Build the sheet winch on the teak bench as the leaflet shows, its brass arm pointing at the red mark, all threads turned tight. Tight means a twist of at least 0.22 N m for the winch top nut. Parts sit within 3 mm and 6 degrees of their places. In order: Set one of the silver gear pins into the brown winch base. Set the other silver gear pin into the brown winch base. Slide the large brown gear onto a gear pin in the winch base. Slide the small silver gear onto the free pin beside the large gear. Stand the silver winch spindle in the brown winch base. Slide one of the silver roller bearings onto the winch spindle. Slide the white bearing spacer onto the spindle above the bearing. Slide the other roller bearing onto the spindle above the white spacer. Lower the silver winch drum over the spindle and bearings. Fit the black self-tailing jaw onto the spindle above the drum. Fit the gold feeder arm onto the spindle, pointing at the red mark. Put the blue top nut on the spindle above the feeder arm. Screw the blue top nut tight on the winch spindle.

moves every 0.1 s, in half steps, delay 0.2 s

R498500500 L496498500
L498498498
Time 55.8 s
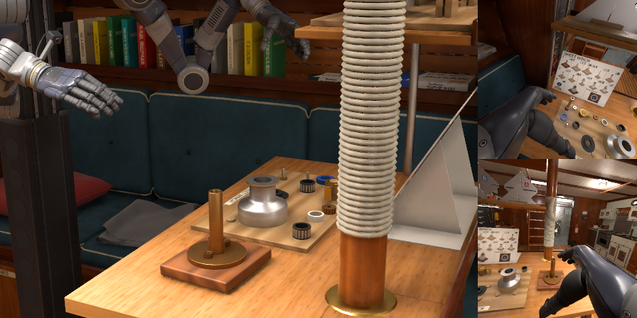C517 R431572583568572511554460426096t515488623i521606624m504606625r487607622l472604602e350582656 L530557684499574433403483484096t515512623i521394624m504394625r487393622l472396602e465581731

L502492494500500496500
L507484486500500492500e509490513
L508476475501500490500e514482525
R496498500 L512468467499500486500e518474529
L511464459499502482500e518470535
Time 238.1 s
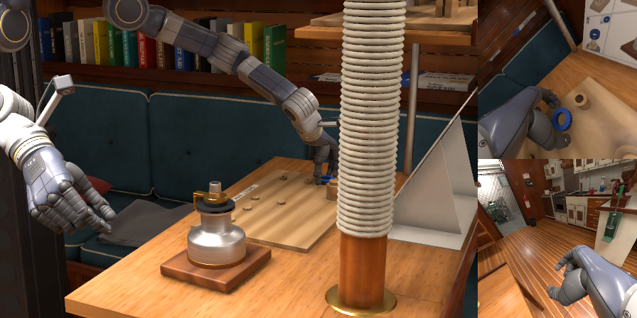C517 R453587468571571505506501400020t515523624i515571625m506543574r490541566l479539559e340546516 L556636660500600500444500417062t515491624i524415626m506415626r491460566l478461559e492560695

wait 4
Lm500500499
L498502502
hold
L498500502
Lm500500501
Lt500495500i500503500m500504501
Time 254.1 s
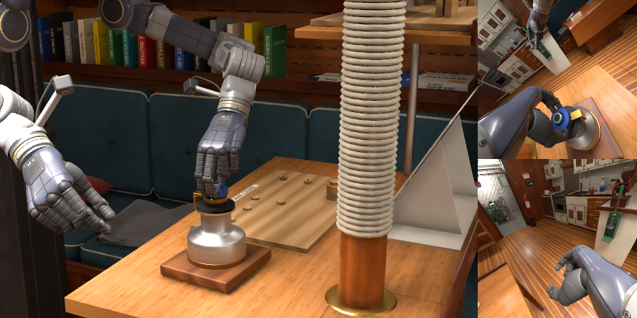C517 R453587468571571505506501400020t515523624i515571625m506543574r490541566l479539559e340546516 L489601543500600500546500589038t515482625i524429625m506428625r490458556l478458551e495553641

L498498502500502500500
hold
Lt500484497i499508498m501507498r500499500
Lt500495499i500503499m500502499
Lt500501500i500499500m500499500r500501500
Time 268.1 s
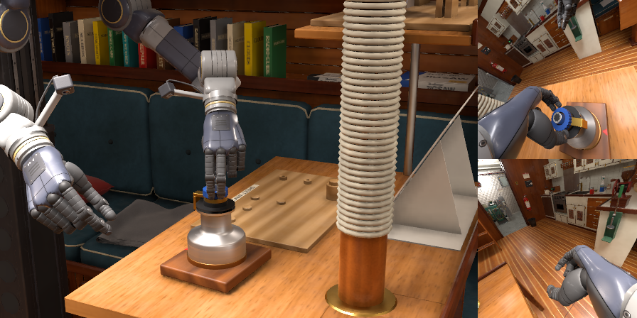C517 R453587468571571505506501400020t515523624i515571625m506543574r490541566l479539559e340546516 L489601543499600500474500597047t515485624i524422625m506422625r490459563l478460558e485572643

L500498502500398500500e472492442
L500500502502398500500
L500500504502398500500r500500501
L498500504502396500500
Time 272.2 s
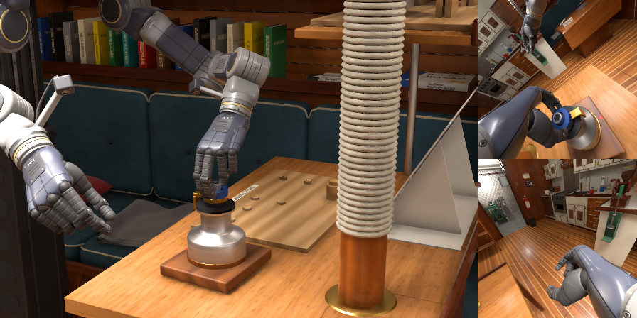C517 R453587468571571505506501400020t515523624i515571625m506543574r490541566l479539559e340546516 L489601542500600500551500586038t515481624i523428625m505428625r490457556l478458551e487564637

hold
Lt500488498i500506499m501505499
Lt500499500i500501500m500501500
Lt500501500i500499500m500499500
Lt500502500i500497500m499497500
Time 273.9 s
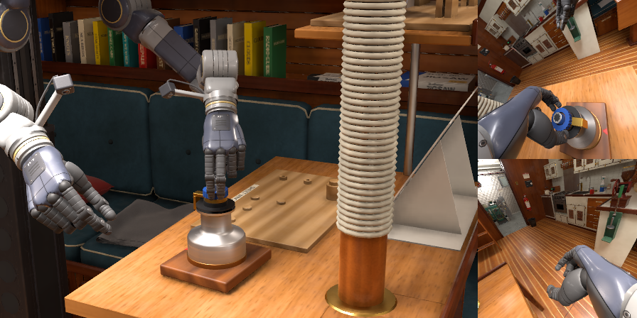C517 R453587468571571505506501400020t515523624i515571625m506543574r490541566l479539560e340546516 L489601543499600500475500597047t514485625i524422625m506423625r490459564l478461557e483573643

L500500502500398500500r500501501
L500498504502398498500t501499500
L500498504502398498500l501500501
L498500504502398500500e461462418
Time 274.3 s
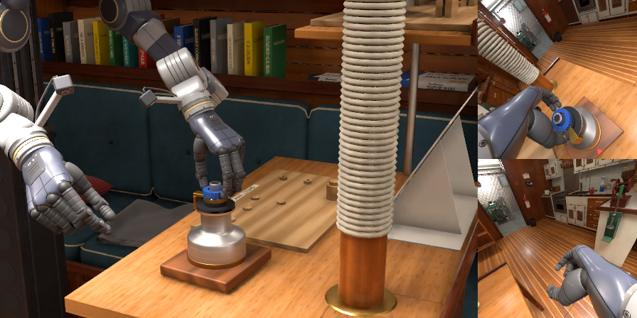C517 R453587468571571505506501400020t515523624i515571625m506543574r490541566l479539559e340546516 L489601542499600500415500553047t514485625i524422625m506422625r490460566l478461559e476574632

L498498504502398500500
L498496504502400500500
L496498504502406500500
L498498506500420500500
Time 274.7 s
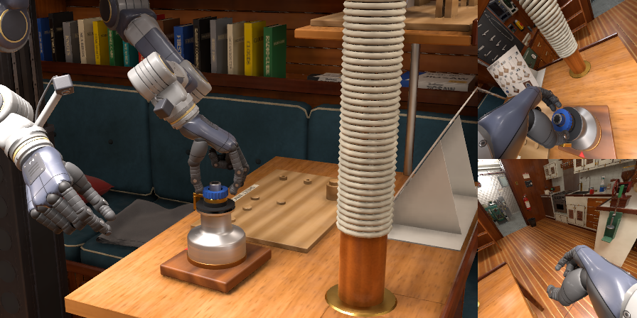C517 R453587468571571505506501400020t515523624i515571625m506543574r490541566l479539560e340546516 L490601543499600500402499479048t515485625i524422625m506422625r490460566l479461560e466565615

L498498506500440498500
L498498506500468500500t500499499
L498498504500490500500
hold
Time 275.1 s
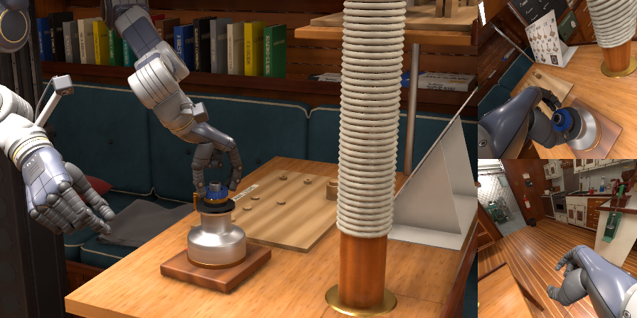C517 R453587468571571505506501400020t515523624i515571625m506543574r490541566l479539559e340546516 L489601543500600500422500438047t515484625i524422625m506422625r490460566l479461560e458554604

L498498504
Lt500500501
hold
Lt500495500i500505500m500505500
hold
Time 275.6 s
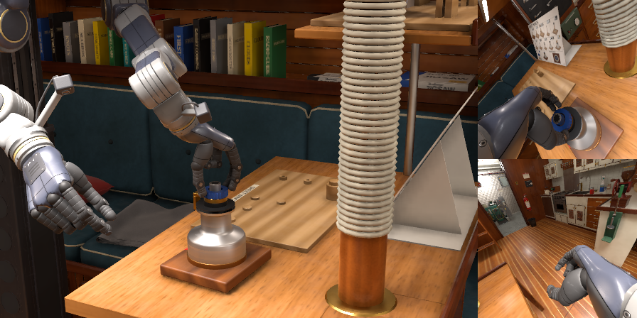C517 R453587468571571505506501400020t515523624i515571625m506543574r490541566l479539559e340546516 L489601543500600500422500437047t515485625i524422625m506422625r490460566l479461560e457553604

Lt500499500i500505500m500505500
Lt500499500i500501500m500501500
Lt500491499i500503499m500503499r500500499l500500499
Lt501482497i499507499m500506498r500500497l500500497
Lt501478495i499509498m500508497
Lr500500497
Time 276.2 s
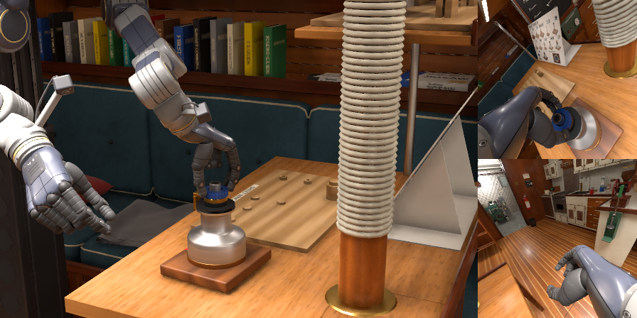C517 R453587468571571505506501400020t515523624i515571625m506543574r490541566l479539559e340546516 L489601543500600500422500438040t515483624i524427625m506428625r490460565l479461559e457553604

L500498506500506500500t501479495i499510498m500510497r500500497l501499498
L500498506500528500500l501499498
L500498504500552500500r500500497l501499498
L500498504500576500500r500500497l500500498e550556559
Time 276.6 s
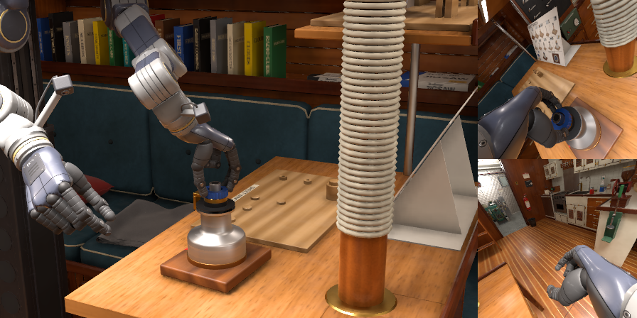C517 R453587468571571505506501400020t515523624i515571625m506543574r490541566l479539559e340546516 L489601543500600500419500441038t515481624i524428625m507428625r490460561l479460556e459557606

L500498504500590500500
L500498504500598500500r500499498l500500498
L500498502500602500500
L500498502498602500500e545530579
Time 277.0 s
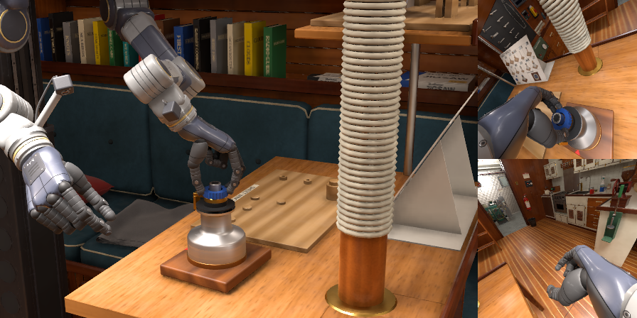C517 R453587468571571505506501400020t515523624i515571625m506543574r490541566l479539559e340546516 L489601543500600500400500497038t516481624i524428625m507429625r490460559l479460553e470569621

L500498502498602500500r499499499l500499499
L500498502500602500500
L498498502500602500500
L498498502498602500500r500499499l500499499e533492542
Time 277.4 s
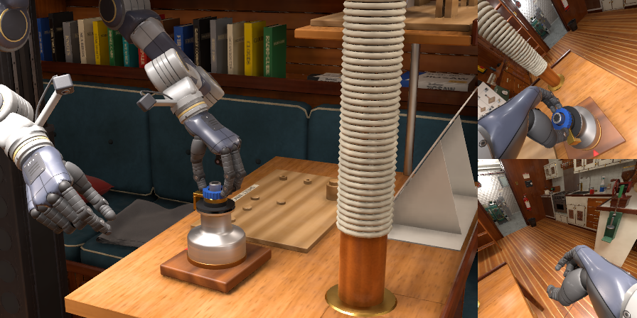C517 R453587468571571505506501400020t515523624i515571625m506543574r490541566l479539560e340546516 L489601542500600501426499568038t516481624i524428625m507428625r490459557l478459552e479575637

L498498502498602502500
L498498504498600502500
L498498502498596500500
L498496502498584500500
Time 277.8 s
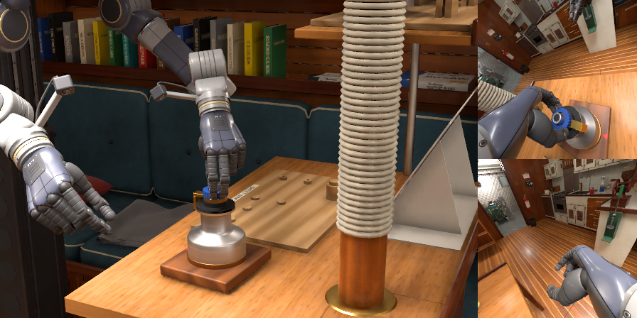C517 R453587468571571505506501400020t515523624i515571625m506543574r490541566l479539559e340546516 L489601542500600501494499600038t516481624i524428625m507428625r490458556l478458551e485571642

L498496502498566502500
L498496502500538502500
L498496502500514500500
hold
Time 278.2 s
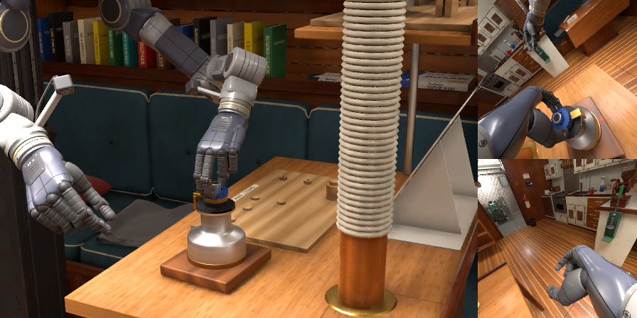C517 R453587468571571505506501400020t515523624i515571625m506543574r490541566l479539559e340546516 L489601543500600500549500587038t516481624i524428625m507428625r490458556l478458551e486565637

hold
hold
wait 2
L498496500
hold
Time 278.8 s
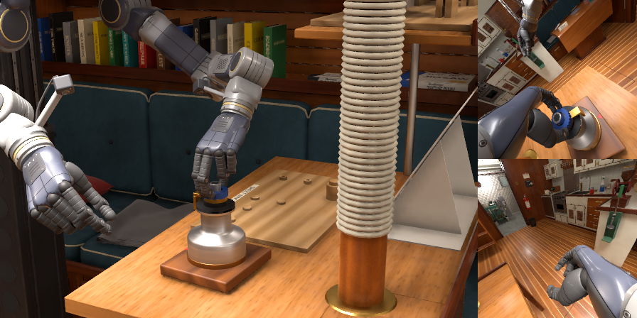C517 R453587468571571505506501400020t515523624i515571625m506543574r490541566l479539559e340546516 L489601542500600500551500586038t516481624i524428625m507428625r490458556l478458551e486565636

hold
Lt499483496i499508498m499507498r500499500
Lt500493499i500503499m500503499
Lt500501500i500499500m500499500r500501500
Lt500502500i500498500m501498500r500501500
Lt500502500i500496500m500496500
Lt500502500i500496500m500496500
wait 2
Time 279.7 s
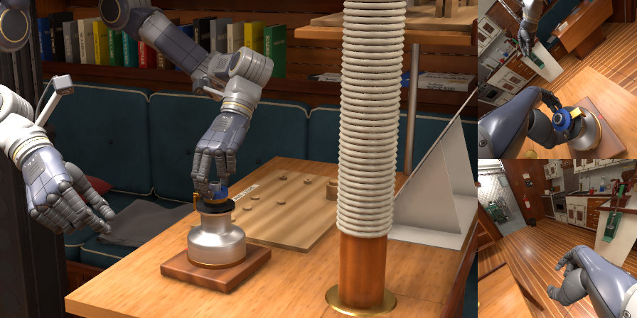C517 R453587468571571505506501400020t515523624i515571625m506543574r490541566l479539559e340546516 L489601542500600500551500586045t516485624i524425625m507425625r490458556l478458551e486565636

L498498504500498500500
L498498504500478500500
L500500504500452500500t499499500i500499500m500499500r500500503l500502503
L500500504500428500500r500501504l500501503
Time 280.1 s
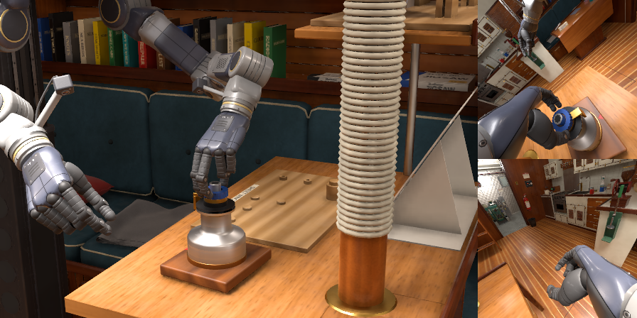C517 R453587468571571505506501400020t515523624i515571625m506543574r490541566l479539560e340546516 L488601542500600500549500587047t516486624i524424625m507423625r490458556l478458551e486566637

L500498504500412500500r500503505l501502505
L500498502500404500500r500501506l500500503
L500498502498402500500t500499500l500500503
L498498502500402500500r500499503l500500502e480506473
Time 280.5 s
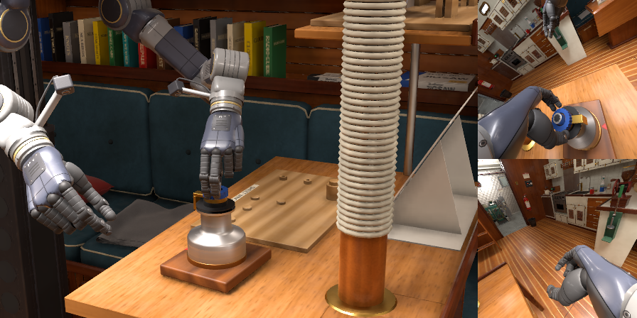C517 R453587468571571505506501400020t515523624i515571625m506543574r490541566l479539560e340546516 L489601542500600501494499600047t515485624i524423625m507423625r490460561l478460555e484573642

L500500502500400500500r500500502
L500500502500398498500l500500501
L500500504502398500500r500500501l500500501
L500498504502398500500e463466418
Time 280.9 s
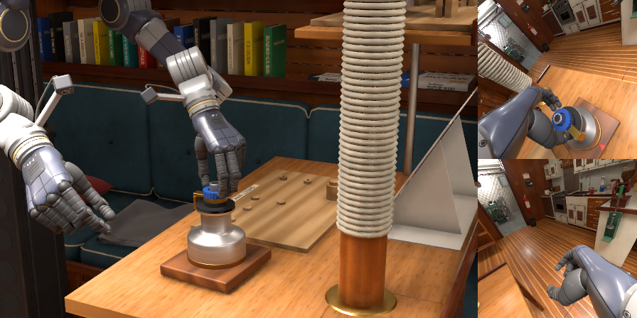C517 R453587468571571505506501400020t515523624i515571625m506543574r490541566l479539560e340546516 L489601542499600500427500568047t515485624i524423625m507423625r490460565l478460558e478574634

L498498504502398500500l501501502
L498498504502400500500
L498498504502404500500l501501501
L498498506502414500500
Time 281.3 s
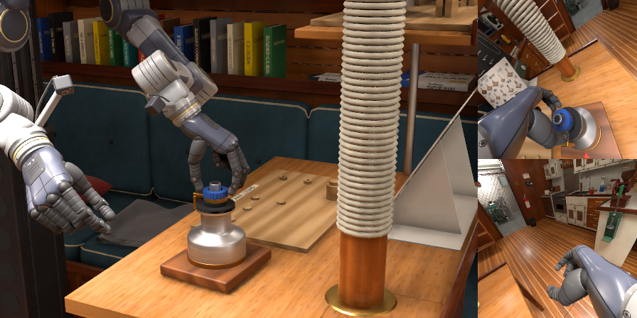C517 R453587468571571505506501400020t515523624i515571625m506543574r490541566l479539559e340546516 L489601542499600499400499498048t515485624i524423625m507423625r490460566l478460559e468566617

L496498506500428500500
L496498506500450500500
L496498504500478500500
hold
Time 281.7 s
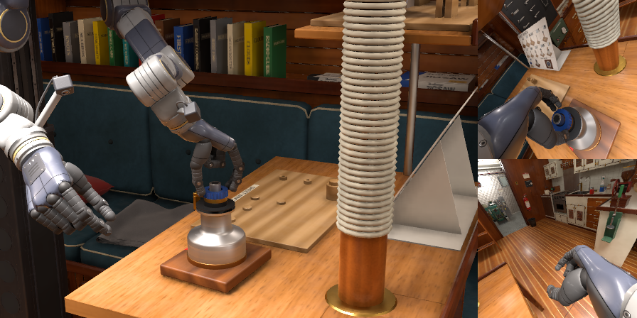C517 R453587468571571505506501400020t515523624i515571625m506543574r490541566l479539559e340546516 L489601543500600500419500442047t515484624i524423625m507423625r490460566l479461560e458554604

hold
hold
hold
hold
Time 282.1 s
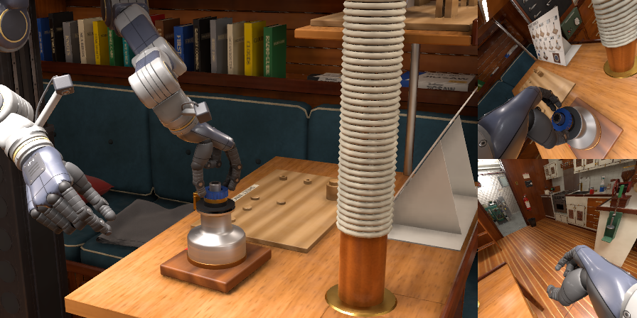C517 R453587468571571505506501400020t515523624i515571625m506543574r490541566l479539559e340546516 L489601543500600500422500438047t515484624i524423625m507423625r490460566l479461560e457553604

L498500506
hold
hold
hold
Lt500495500i500504500m500504500
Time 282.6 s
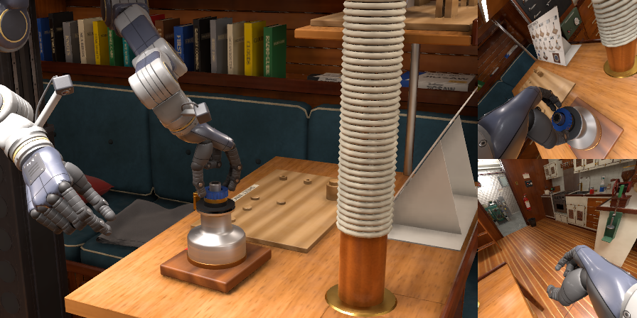C517 R453587468571571505506501400020t515523624i515571625m506543574r490541566l479539559e340546516 L489601543500600500422500438047t515484624i524423625m507423625r490460566l479461560e458553604

hold
Lt500499500i500505500m500504500
Lt500501500i500504500m500504500
Lt500495499i499501500m500502500
Lt501486498i499503500m499504499r500500498l500500498
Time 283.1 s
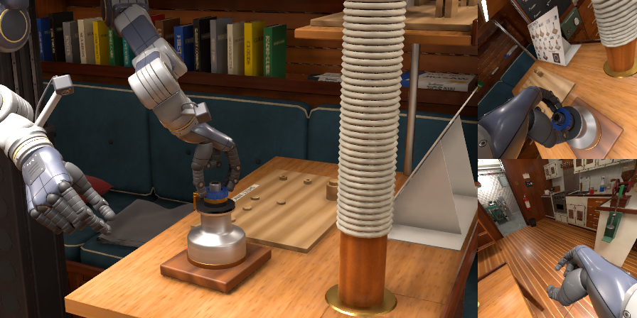C517 R453587468571571505506501400020t515523624i515571625m506543574r490541566l479539559e340546516 L489601543500600500422500438042t515483625i524427625m507426625r490460566l479461560e458553604

Lt502478496i499506499m499507498r500500497
Lt502478495i499508498m500508497l501500497
Lt502478495i499510498m500510497r500500497
Lr500500497l501499497
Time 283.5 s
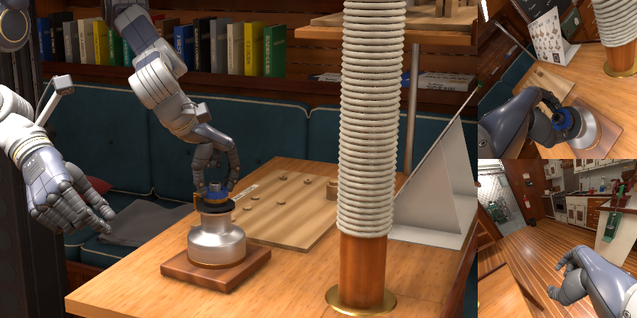C517 R453587468571571505506501400020t515523624i515571625m506543574r490541566l479539559e340546516 L489601543500600500422500438039t515481624i524427625m506427625r490460564l479461558e458553604

L502498506500512500500
L502498504500538500500r500500497l500500498
L502498504500564500500l500500498e545552551
L502498504500584498500r500499497l500500498
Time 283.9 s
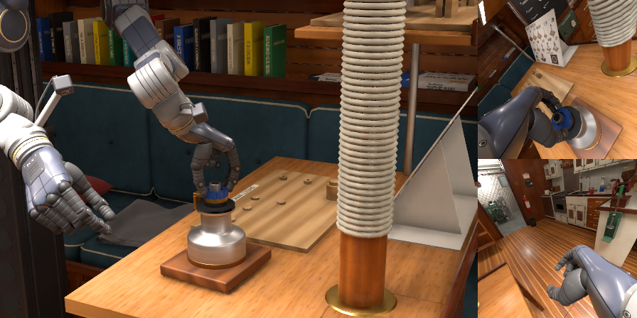C517 R453587468571571505506501400020t515523624i515571625m506543574r490541566l479539559e340546516 L489601543499600500414500448038t515481624i524428625m506427625r490460560l479460555e460558607

L502498502498594498500
L502498502500600500500l500499498
L500498502500602500500t501478495r499499498e551536579
L500498502500602500500
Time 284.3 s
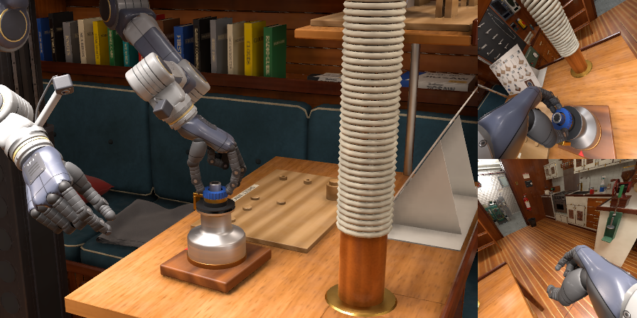C517 R453587468571571505506501400020t515523624i515571625m506543574r490541566l479539560e340546516 L489601543500600500401500514038t515481624i524428625m506428625r491459558l479460552e472570623

L500498502500604500500
L498498502498604500500r500498499l500499499e532510564
L498498502498602500500
L496498502498600500500
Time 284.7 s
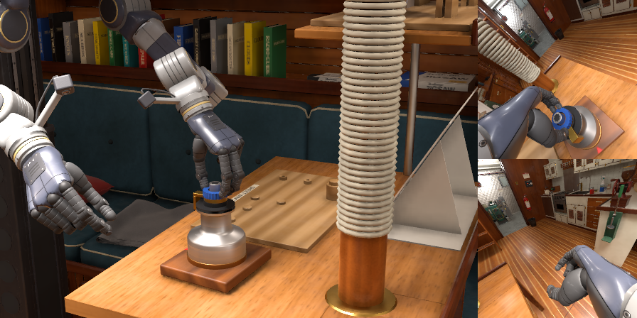C517 R453587468571571505506501400020t515523624i515571625m506543574r490541566l479539559e340546516 L489601543500600501439499579038t515481624i524428625m506428625r490458556l478459551e480574638

L496498502498598500500
L496498502498598500500
L496498502498594502500
L496498502498580502500
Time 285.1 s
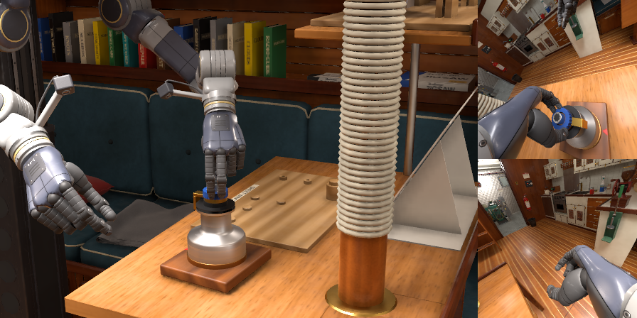C517 R453587468571571505506501400020t515523624i515571625m506543574r490541566l479539559e340546516 L489601543501600501509499600038t515480624i524428625m506428625r490457556l478458550e485571642

L496496502498558500500
L496496502498530500500
hold
L496496502500502500500
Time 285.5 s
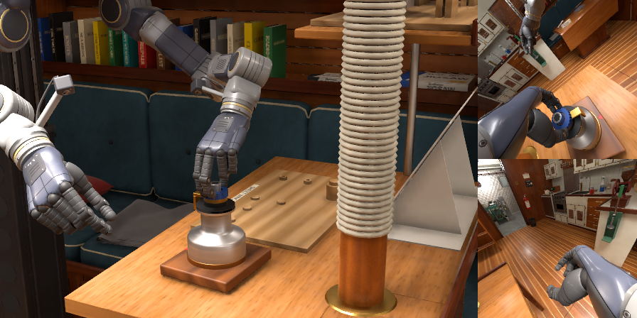C517 R453587468571571505506501400020t515523624i515571625m506543574r490541566l479539559e340546516 L489601542500600500551500586038t515481624i524428625m506428625r490457556l478458550e486565637

hold
Lt500479495
Lt500486498i499506499m500506499
Lt500497500i500501500m500501500
Lt500501500i500499500m500499500
Lt500502500i500497500m500497500
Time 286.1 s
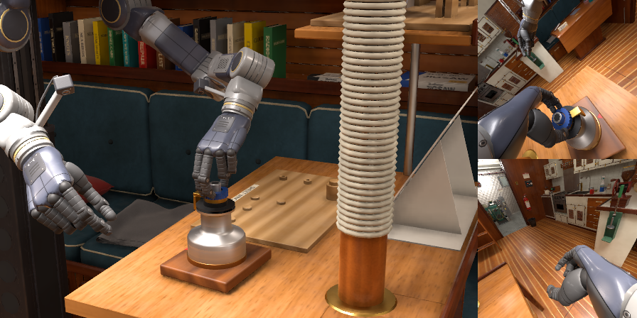C517 R453587468571571505506501400020t515523624i515571625m506543574r490541566l479539560e340546516 L489601542500600500551500586039t515482625i523428625m506427625r490457556l478458550e486565636

Lt500502500i500496500m500496500
Lt500502500
Li500498500
hold
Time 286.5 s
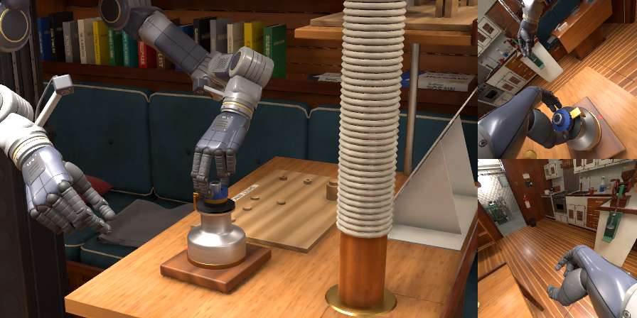C517 R453587468571571505506501400020t515523624i515571625m506543574r490541566l479539560e340546516 L488601542500600500551500586046t514485625i524424625m506424625r490457556l478458550e486565636

L500500504500492500500
L500500504500466500500t501500500i500499500r500502502l500501502
L500500504500440500500t500499500m500499500r500501504l500501503
L500500504500418500500r500501504l501503504e482542527
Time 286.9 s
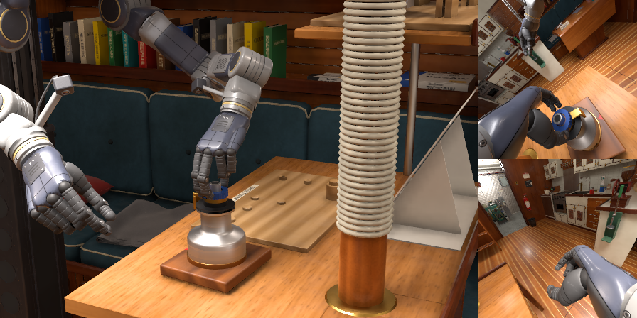C517 R453587468571571505506501400020t515523624i515571625m506543574r490541566l479539559e340546516 L489601542500600500541500591048t515486625i524423625m506423625r490457556l478458551e486567638

L500500504500408500500t500499500r500503504l501501505
L500500502498414500500m501500500r500501505
L500500500500432498500l500500503
L500500502500460498500r500499503l500501502
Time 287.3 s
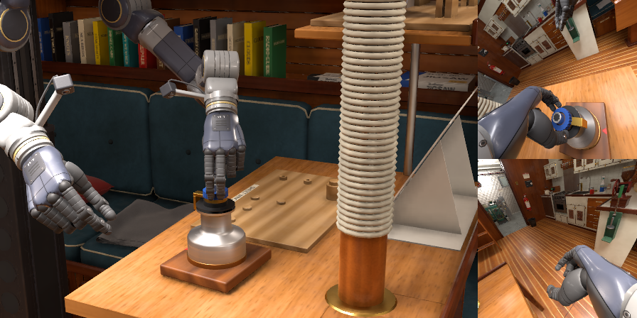C517 R453587468571571505506501400020t515523624i515571625m506543574r490541566l479539559e340546516 L489602542499600500479500598047t515485625i524423625m506422625r490460562l479460556e482575643

Lr500500502l500500502
Lr500500502
hold
Lt500495500i500504500m500505500
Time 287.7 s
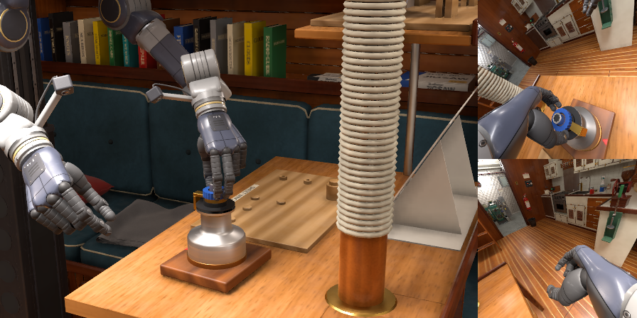C517 R453587468571571505506501400020t515523624i515571625m506543574r490541566l479539559e340546516 L489602542500600499462500593048t515485625i524423625m507422625r490460565l478461559e480576642

Lt500494500i500505500
Lt500499500i500505500m500505500
Lt501498500i500501500m500501500
Lt501491498i500503499m500504498r500500499
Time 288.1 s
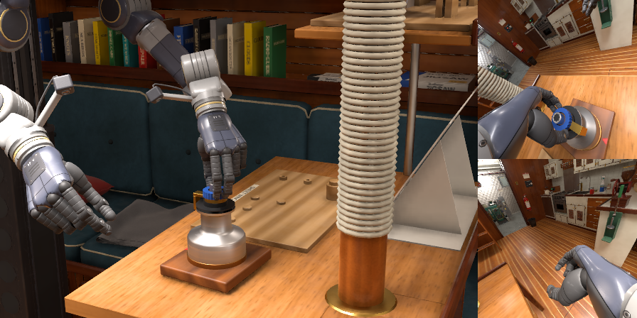C517 R453587468571571505506501400020t515523624i515571625m506543574r490541566l479539559e340546516 L489602542500600500463500593042t515484625i524427625m507427626r490459566l478460559e480576642

Lt502482497i499506499m499507498r500500497l501500498
Lt502481496i499507499m499507498
Lt502481496i499508499m500507498r500500497l501500497
Lt502480495i499509498m500508497r500500497
Lt502480496l500500498
L498498502500504500500r500500497l500500498
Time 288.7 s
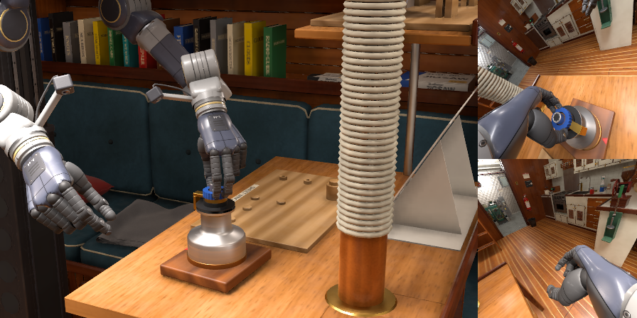C517 R453587468571571505506501400020t515523624i515571625m506543574r490541566l479539559e340546516 L489602543500600500463500593038t514481624i524428625m506428625r490460562l479460556e480576642

L498498502500526500500m500508498l500500498
L498498502500552500500t501483497i499507499m500506499r500499497l500499498
L496498502500574500500t500485497i500506499m500505499l500499498
L496498502500590500500t500486498i500505499r500499498l500499498
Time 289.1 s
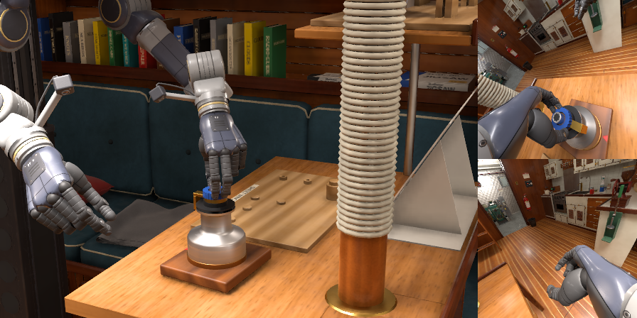C517 R453587468571571505506501400020t515523624i515571625m506543574r490541566l479539559e340546516 L489602543500600500482500598038t515481624i523428625m506428625r490459559l479460554e482575643

L496500502500598500500i500506499r499499498l500499498
L494500502500600500500t499485497i499508498m501506498
L490498505500588500500t498484496i499510498m501506498r499499499
L490498507500570502500t497482496i499511498m501507498r500499499
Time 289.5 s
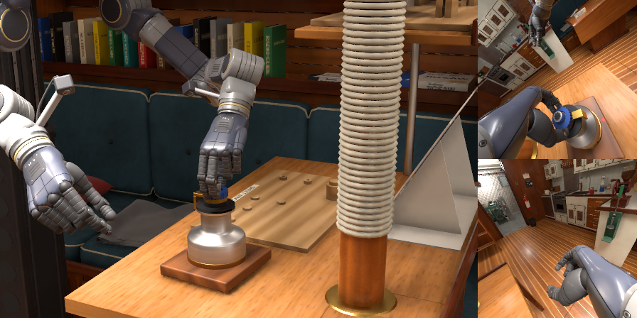C517 R453587468570571505506501400020t515523624i515571625m506543574r490541566l479539560e340546516 L490602542500600500550500587037t517480624i523426625m505429625r490458556l478459551e485566636

L488496507500542502500t496482496m501506498
L489496509500518500500t494482496
Lr500499500
Lt492481496
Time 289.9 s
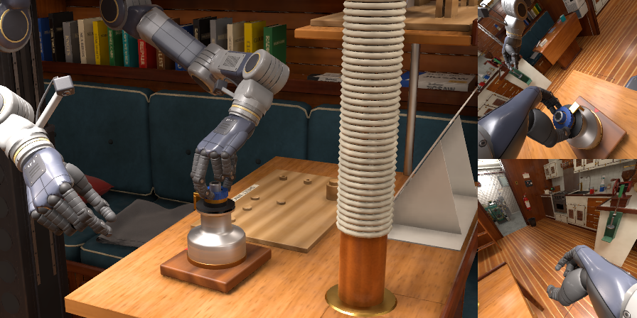C517 R453587468571571505506501400020t515523624i515571625m506543574r490541566l479539559e340546516 L489602542500600500575500566037t519480624i523427625m505430624r490457556l478458551e485559628

L491498509t494485497i500509498m501504499
L491498509500502500500t498494499i500503499m501502499
L491498509500500500500t501500500i500499500m500499500r500501500
L493498508502498500500t501502500i500498500m500498500
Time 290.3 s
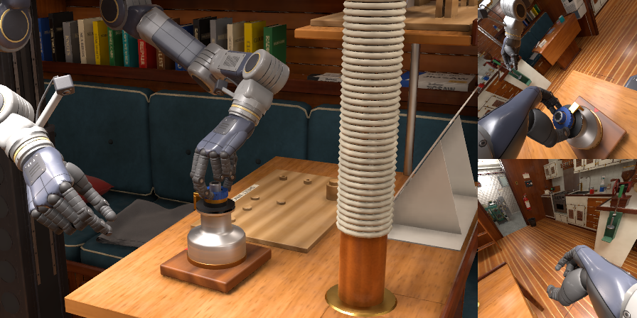C517 R453587468571571505506501400020t515523624i515571625m506543574r490541566l479539559e339546516 L489602542500600499575500567038t518481625i523427625m505430625r490457556l478458551e485559629

L496498506t501502500i500496500m500498500
L498498504500496500500t501503500i500495500m500497500
L500496504500494500500t499508500i500492500m500489500r500501502l501502502
L502480504502492502500t498506500i501494500m501490500r500502506l501502505
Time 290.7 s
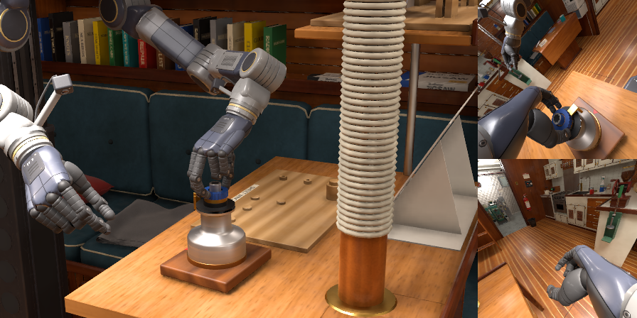C517 R452587468571571505506501400020t515523624i515571625m506543574r490541566l479539559e340546516 L488601542500600500573500568045t519485625i523423625m505426625r490458556l478458551e485560629

L502460502504490504500t497504500m501493500r500501505l501502505
L510460499509476511500t497500500l500501503
L518476499515460519500r500500502l500500502
L526504498518452525500r500500502l500500502
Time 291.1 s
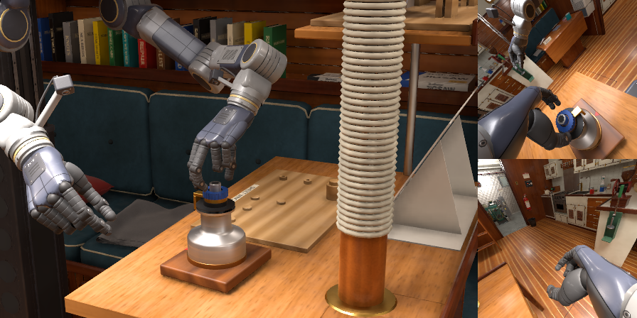C517 R453587468571571505506501400020t515523624i515571625m506543574r490541566l479539559e340546516 L490595542495600503565500576058t516490625i524417625m506417625r490459561l479461556e486558629

L532528498516448527500
L536530502512446529500r500500502l500500502e504504508
L543518509508448532500r500500502
L551490517506450530500r500500502l500500502
